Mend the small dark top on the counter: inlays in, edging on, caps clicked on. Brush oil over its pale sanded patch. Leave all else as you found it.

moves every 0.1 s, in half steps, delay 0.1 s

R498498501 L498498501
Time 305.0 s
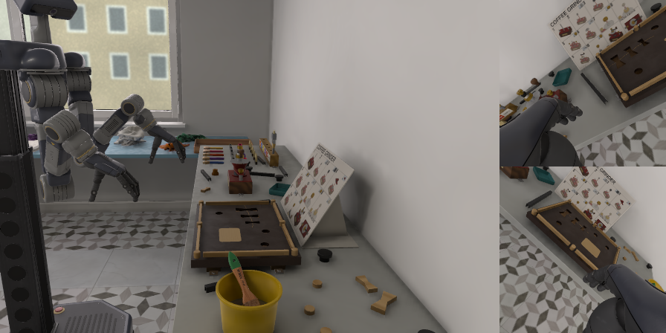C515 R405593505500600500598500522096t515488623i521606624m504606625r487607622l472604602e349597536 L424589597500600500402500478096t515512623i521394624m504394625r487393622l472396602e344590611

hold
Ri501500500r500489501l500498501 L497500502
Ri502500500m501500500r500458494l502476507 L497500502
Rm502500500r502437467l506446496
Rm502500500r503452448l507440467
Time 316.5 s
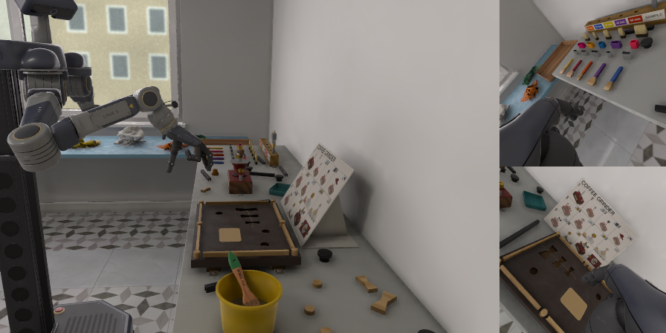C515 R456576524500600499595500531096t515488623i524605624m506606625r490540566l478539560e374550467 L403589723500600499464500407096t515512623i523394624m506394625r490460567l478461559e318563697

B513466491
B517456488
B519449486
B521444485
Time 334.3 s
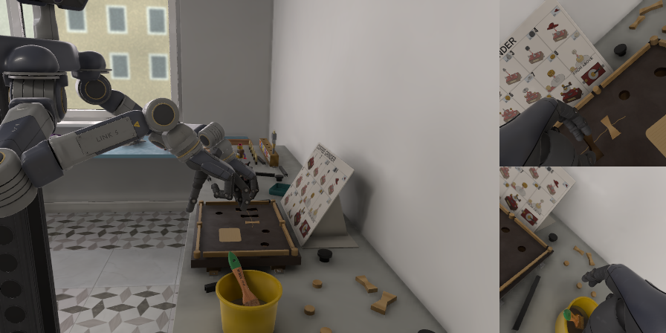C515 R483577447500600500598500519096t515488623i524605624m506606625r490540566l478539560e394550402 L496606551497600499400497503021t515471624i524435626m507435626r490460566l479461560e417566611

L434430562501522497500e449490567
L424428572501526497500e439486573
L421428574500526500500e433486567
R498498501 L420430573500526500500e431484559
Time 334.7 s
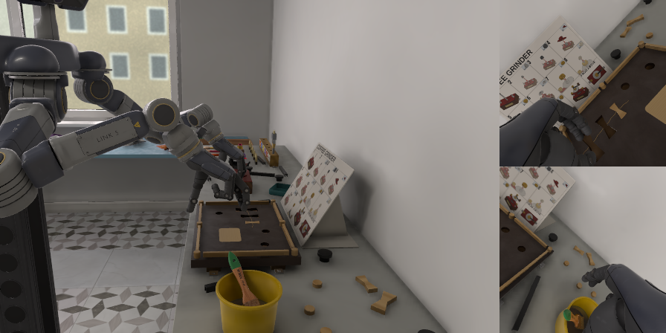C515 R483577447500600500598500520096t515488623i524605624m506606625r490540566l478539560e394550402 L484592562499600500401499517021t515471624i524435626m507435626r490460566l479461560e407564623

L421430574500526500500
L421432574500528500500
L420430573500528500500
L422432572500526500500
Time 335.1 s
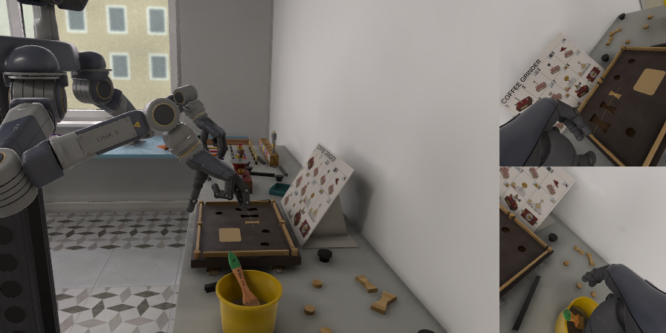C515 R483577447500600500598500519096t515488623i524605624m506606625r490540566l478539560e394550402 L467577578500600500407500536021t515471624i524435626m507435626r490460566l479461560e391561635

L428436568500524500500
L437444558500522500500
L452458545500516500500e462478515
L469472530499512503500
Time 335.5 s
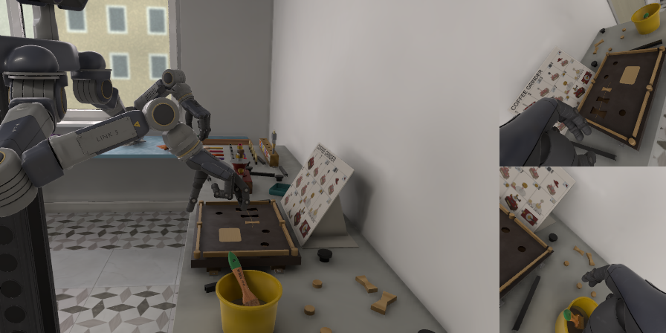C515 R483577447500600500598500519096t515488623i524605624m506606625r490540566l478539560e394550402 L452563592501600500415501552021t515471624i524435626m507435626r490460566l479461560e377558640

L485486514
L495496503500502500500
hold
hold
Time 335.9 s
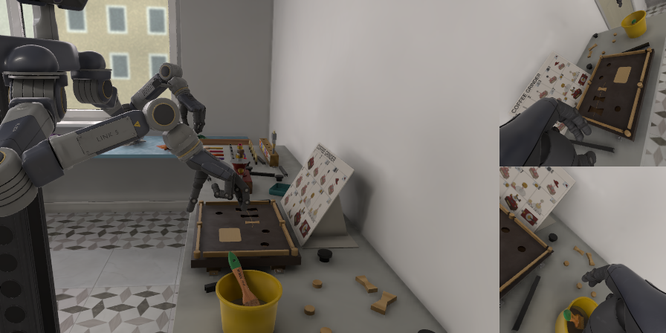C515 R483577447500600500598500519096t515488623i524605624m506606625r490540566l478539560e394550402 L448560596500600500418500557021t515471624i524435626m507435626r490460566l479461560e374556642

hold
hold
hold
L497500499
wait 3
B505497500
B515492500
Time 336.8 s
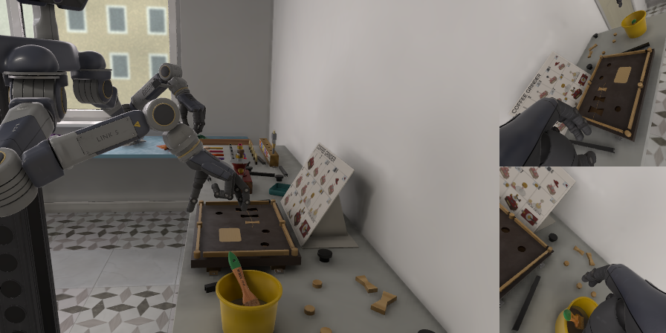C515 R483577447500600500598500519096t515488623i524605624m506606625r490540566l478539560e394550402 L448560596501600500418501557021t515471624i524435626m507435626r490460566l479461560e374556642

B526487500
B535482499
B543477499
B549474499
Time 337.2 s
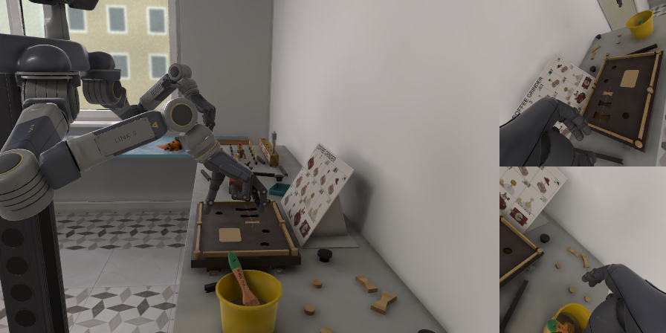C515 R495576442500600500598500519096t515488623i524605624m506606625r490540566l478539560e405550398 L460560591501600500418501557021t515471624i524435626m507435626r490460566l479461560e384556637

B553473500
B555472499
B554472499
B551473499
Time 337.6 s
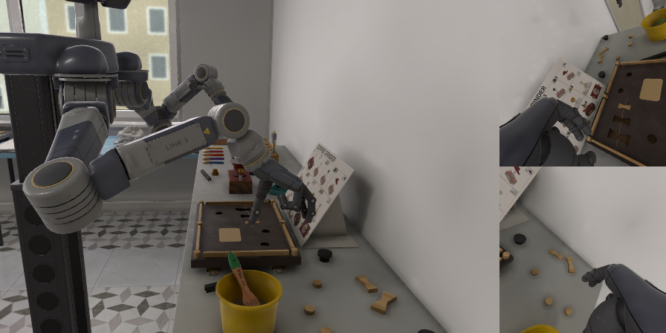C515 R521577432500600500598500519096t515488623i524605624m506606625r490540566l478539560e429550388 L486560581501600500418501557021t515471624i524435626m507435626r490460566l479461560e409556628

B547475500
B541479500
B532483500
B522488499
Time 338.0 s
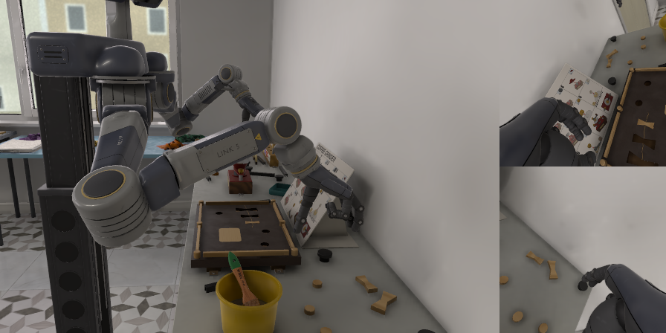C515 R543577422500600500598500519096t515488623i524605624m506606625r490540566l478539560e453550378 L509560571500600500418500557021t515471624i524435626m507435626r490460566l479461560e434556617

B512493499
hold
hold
hold
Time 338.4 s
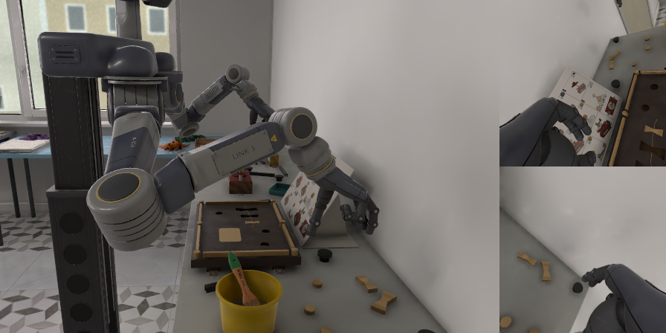C515 R545577420500600500598500519096t515488623i524605624m506606625r490540566l478539560e456550376 L511560570501600500418500557021t515471624i524435626m507435626r490460566l479461560e437556616

hold
hold
hold
hold
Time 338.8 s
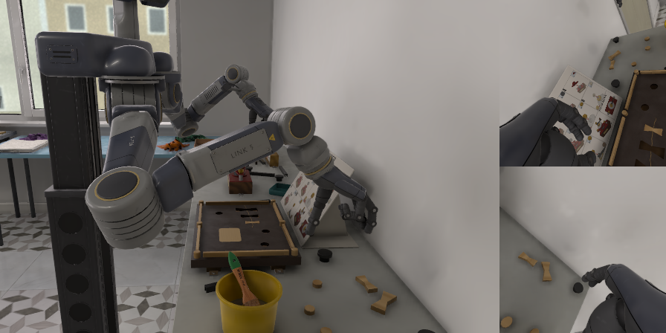C515 R545577421500600500598500519096t515488623i524605624m506606625r490540566l478539560e456550376 L511560570501600500418501557021t515471624i524435626m507435626r490460566l479461560e437556616

hold
hold
hold
R499516514500492500500t500507501i500489501m500493500
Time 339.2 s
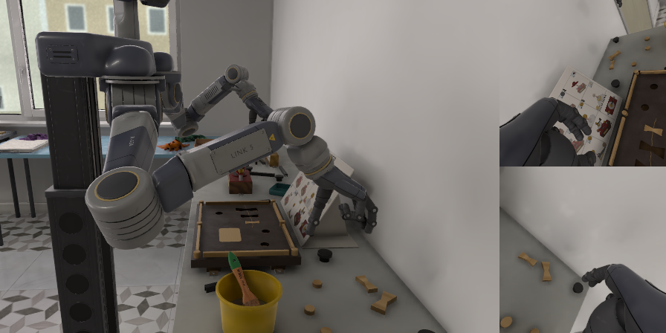C515 R545577421500600500598500519096t515488623i524605624m506606625r490540566l478539560e456550376 L511560570501600500418501557021t515471624i524435626m507435626r490460566l479461560e437556616

R500536532500482500500t500512501i500485501m500488500
R500558556500468500500t500513501i500487500m500488500
R500576574500458500500t500512500i500489500m500488500
R500590586500452500500t500513500i500488500m500488500e524536525
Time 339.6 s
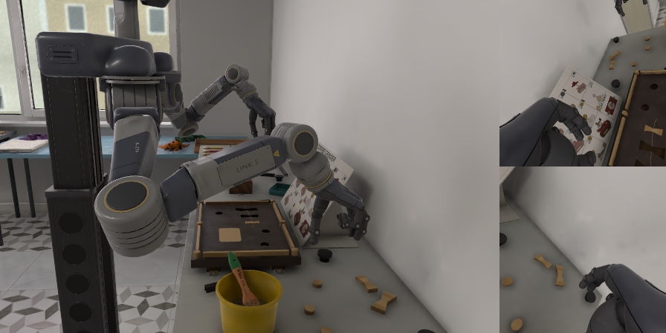C515 R546586430500600500593500536076t515501624i524589625m506594625r490540566l478539560e458554379 L511560570501600500418501557021t515471624i524435626m507435626r490460566l479461560e437556616

R501596592501448497500t500512500i500488500m500488500e532532530
R500598595501448497500t500512500i500495500m500488500
R499598593500448500500t500503500i500495500m500495500
R501594588500450500500t500502500i500497500m500495500
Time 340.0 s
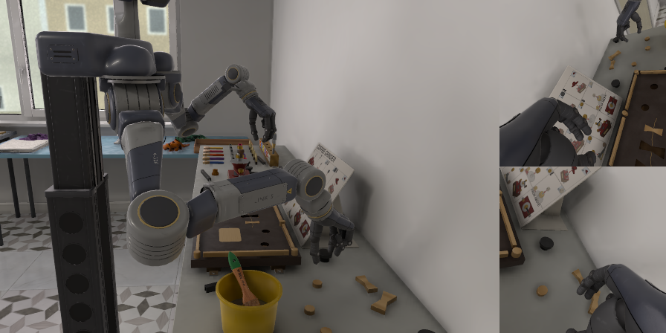C515 R546608450500600500572500569047t515516624i524578625m506578625r490540566l478539560e465561385 L511560570501600500418501557021t515471624i524435626m507435626r490460566l479461560e437556616

R500584579502456499500t500499500i500499500m500499500
R498562559501466497500t501512498i500495499m500494498r500500499l501500499
R496538537501478497500t500503500i500499500m500499500r500501500l501500500
R498516517502490499500t500510499i500495499m500495499r500500499l500500499
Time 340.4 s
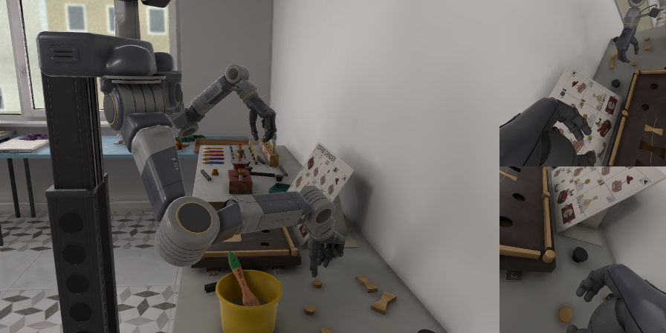C515 R547625466500600500547500588036t516522624i524573625m506573624r490540566l479539559e475568396 L511560570501600500418501557021t515471624i524435626m507435626r490460566l479461560e437556616

Rt499497501i500502501m500501501r500500501l500499500e510496501
R499498498500500500500i500502500
hold
R499500498t500498500i500501500m500501500
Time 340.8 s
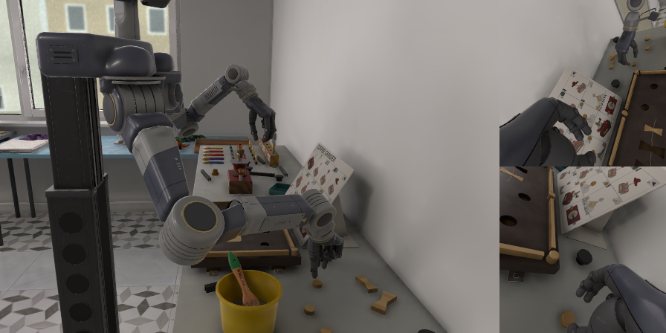C515 R547626467500600500546500589039t515520625i524574625m506574625r490540566l479539560e476567396 L511560570501600500418501557021t515471624i524435626m507435626r490460566l479461560e437556616

R498512497l500501500
R499522494
R499528494
R498528497
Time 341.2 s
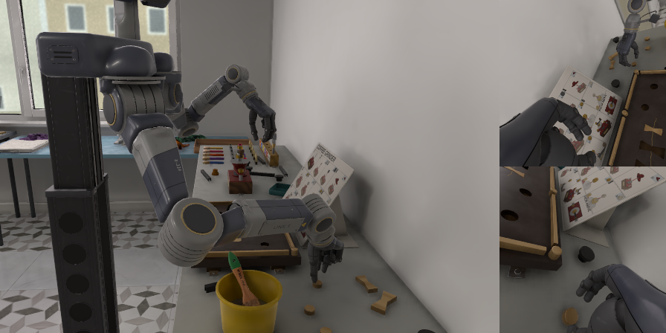C515 R547630466500600500546500589041t515519624i524575625m506575625r490540567l479539560e475569397 L511560570501600500418501557021t515471624i524435626m507435626r490460566l479461560e437556616

R497526499499498498500
R497522499
R497514499500500500500
hold
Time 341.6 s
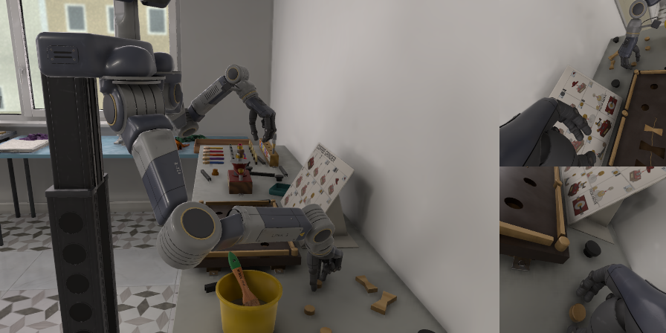C515 R547635466500600500545500589041t515519624i524575625m506575625r490540567l479539560e474571398 L511560570501600500418501557021t515471624i524435626m507435626r490460566l479461560e437556616

hold
R499504498
R499508498t501500500
hold
hold
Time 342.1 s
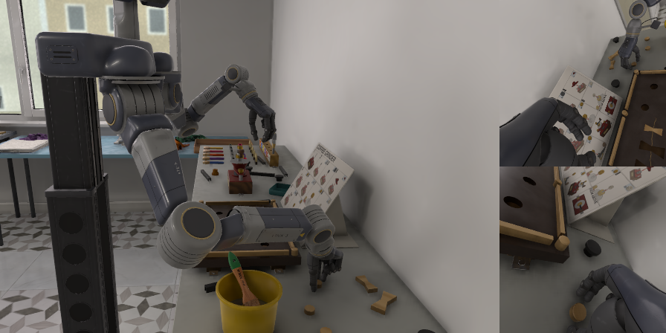C515 R547635466500600500546500589041t515519624i524575625m506575625r490540567l479539560e475571399 L511560570501600500418501557021t515471624i524435626m507435626r490460566l479461560e437556616

hold
R497502499t500508500i500491500m500492500
R497496499t500512500i500488500m500488500
Rt500512500i500489500m500489500
Rt500504500i500494500m500495500
